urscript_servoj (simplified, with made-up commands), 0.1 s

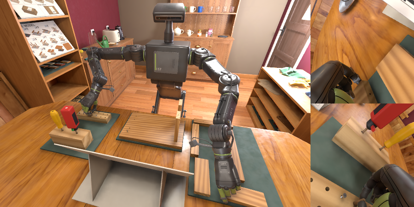R joints 72 85 -92 124 32 -58 66, 438 -401 831, 10 -17 -98, 98 -14 12, 0, tips 17 36 106, 19 53 108, 7 44 70, -10 40 62, -21 40 56. L joints 82 29 -100 44 61 -47 25, 710 348 805, 0 34 -94, -100 1 1, 37, tips 15 -11 124, 15 -82 126, 6 -43 71, -10 -40 63, -21 -39 56. Torso joints 349. Base. Camera 1055 164 1397, -81 -20 -56, -24 97 0
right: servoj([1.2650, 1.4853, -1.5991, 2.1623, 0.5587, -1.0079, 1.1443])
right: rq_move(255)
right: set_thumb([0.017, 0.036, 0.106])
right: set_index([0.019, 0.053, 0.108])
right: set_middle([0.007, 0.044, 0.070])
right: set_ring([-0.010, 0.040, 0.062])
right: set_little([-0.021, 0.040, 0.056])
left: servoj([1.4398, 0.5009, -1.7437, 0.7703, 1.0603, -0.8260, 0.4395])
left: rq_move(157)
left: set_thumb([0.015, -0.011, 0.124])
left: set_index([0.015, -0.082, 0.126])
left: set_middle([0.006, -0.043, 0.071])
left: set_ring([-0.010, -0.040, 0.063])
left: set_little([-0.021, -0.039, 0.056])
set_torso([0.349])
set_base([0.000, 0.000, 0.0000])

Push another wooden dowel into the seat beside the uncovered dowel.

right: servoj([1.3054, 1.4888, -1.5537, 2.1942, 0.6347, -1.0760, 1.1033])
right: set_thumb([0.017, 0.038, 0.105])
right: set_index([0.019, 0.051, 0.107])
right: set_middle([0.007, 0.044, 0.067])
right: set_ring([-0.010, 0.041, 0.060])
right: set_little([-0.021, 0.040, 0.054])
left: servoj([1.4724, 0.5232, -1.7269, 0.7928, 1.0747, -0.8587, 0.4091])
left: rq_move(196)
left: set_thumb([0.015, -0.016, 0.124])
left: set_index([0.015, -0.077, 0.126])
left: set_middle([0.006, -0.043, 0.068])
left: set_ring([-0.010, -0.040, 0.061])
left: set_little([-0.021, -0.040, 0.054])
set_base([0.000, 0.000, -0.0003])
